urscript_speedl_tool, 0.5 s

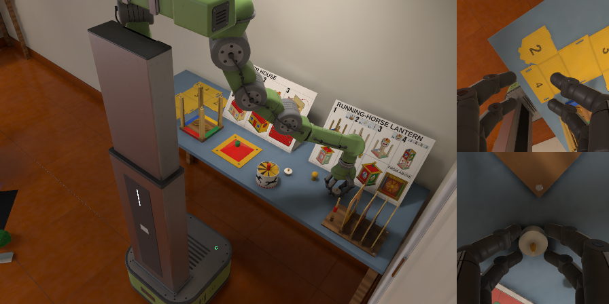R 497 1137 1022, 0 100 0, -100 0 -9, 26, tips 18 -21 147, 18 21 147, -18 21 147, -18 -21 147. L -372 878 1615, 0 100 0, 95 0 32, 39, tips 18 28 146, 18 -27 147, -18 -27 147, -18 27 147. Base. Camera 1160, 3 68 74, 100 -4 0

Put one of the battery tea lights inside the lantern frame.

speedl(in_tool([0.000, 0.001, 0.006, 0.00, 0.00, 0.00]), a=5) # right
rq_move(233) # right
set_thumb([0.000, 0.009, 0.000]) # right
set_index([0.000, -0.011, 0.000]) # right
set_middle([0.000, -0.011, 0.000]) # right
set_ring([0.000, 0.011, 0.000]) # right
speedl(in_tool([0.000, 0.000, 0.000, 0.00, 0.00, 0.00]), a=5) # left
rq_move(176) # left
set_thumb([0.000, 0.000, 0.000]) # left
set_index([0.000, 0.000, 0.000]) # left
set_middle([0.000, 0.000, 0.000]) # left
set_ring([0.000, 0.000, 0.000]) # left
set_base([0.000, 0.000, 0.000])
